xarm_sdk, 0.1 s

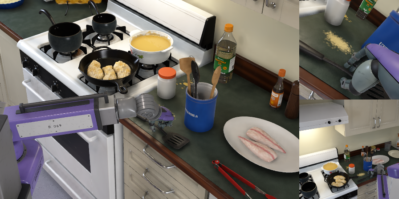R 256 -550 20, 12 10 -99, 75 -66 3, 24, tips 15 28 122, 23 67 123, 6 67 123, -8 31 78, -18 32 70. Camera -1192 -598 1207, 81 5 -59, 7 -100 2
arm.set_servo_cartesian([256.0, -550.4, 20.0, 178.5, -9.0, 48.8])
arm.set_gripper_position(217)
arm.move_thumb(15.1, 28.4, 122.1)
arm.move_index(23.4, 67.1, 122.8)
arm.move_middle(5.9, 67.1, 122.6)
arm.move_ring(-8.3, 31.4, 77.7)
arm.move_little(-18.4, 32.1, 70.4)

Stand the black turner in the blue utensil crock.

arm.set_servo_cartesian([256.5, -549.8, 15.4, 178.5, -9.0, 48.8])
arm.set_gripper_position(218)
arm.move_thumb(15.3, 28.2, 122.2)
arm.move_index(23.4, 66.4, 123.0)
arm.move_middle(5.9, 67.0, 122.6)
arm.move_ring(-8.3, 31.3, 77.4)
arm.move_little(-17.4, 32.6, 70.6)
